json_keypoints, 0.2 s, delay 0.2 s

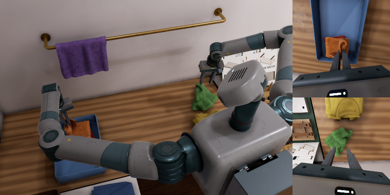R 615 -323 983, 14 -2 -99, 34 94 3, 46. L 688 501 945, 1 -8 -100, -4 100 -8, 8. Base. Camera -296 489 2099, 62 -29 -73, -42 -91 0
{"right": {"points": [598.4, -320.4, 1102.2, 604.1, -353.5, 982.4, 626.4, -291.8, 984.4]}, "left": {"points": [686.7, 510.7, 1064.4, 687.2, 515.0, 943.7, 688.2, 487.6, 945.8]}, "base": [0.0, 0.0, 0.000]}

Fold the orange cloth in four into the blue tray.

{"right": {"points": [598.4, -320.4, 1102.2, 604.0, -353.4, 982.4, 626.3, -291.8, 984.4]}, "left": {"points": [677.5, 570.1, 1068.0, 682.5, 543.7, 950.3, 686.9, 519.5, 958.8]}}
